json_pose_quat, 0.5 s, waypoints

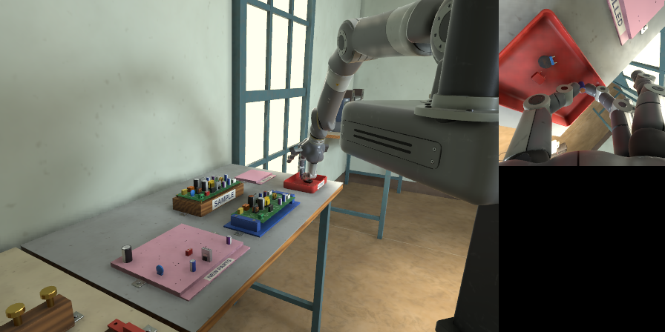R 877 -123 29, 46 1 -89, 89 3 46, 6, tips 0 -15 174, 30 95 176, 0 14 178, -30 95 176. Base. Camera -321 455 419, 93 -26 -26, -27 -96 1
{"arm": {"position": [0.877, -0.123, 0.029], "rotation": [0.164, 0.677, 0.697, 0.170], "gripper": 0.006, "thumb": [0.000, -0.015, 0.174], "index": [0.030, 0.095, 0.176], "middle": [0.000, 0.014, 0.178], "ring": [-0.030, 0.095, 0.176]}, "base": [0.000, 0.000, 0.000]}

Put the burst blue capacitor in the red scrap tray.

{"arm": {"position": [0.876, -0.123, 0.025], "rotation": [0.163, 0.678, 0.697, 0.169], "gripper": 0.014, "thumb": [0.000, -0.020, 0.174], "index": [0.030, 0.095, 0.175], "middle": [0.000, 0.017, 0.178]}}
